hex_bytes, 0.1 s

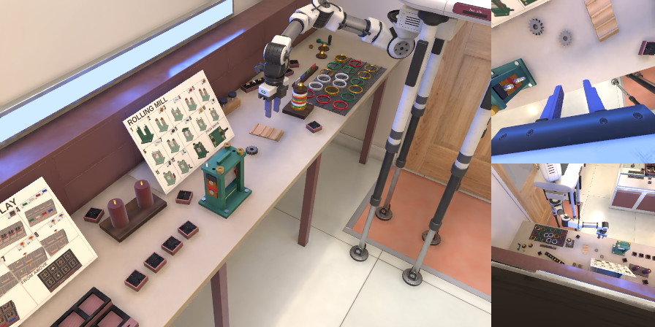R 96 879 1282, 0 100 0, 65 0 76, 36. Base. Camera 1110, 0 66 75, 100 0 0

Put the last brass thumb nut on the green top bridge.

86D93B800805806710AAA8007FC7FF
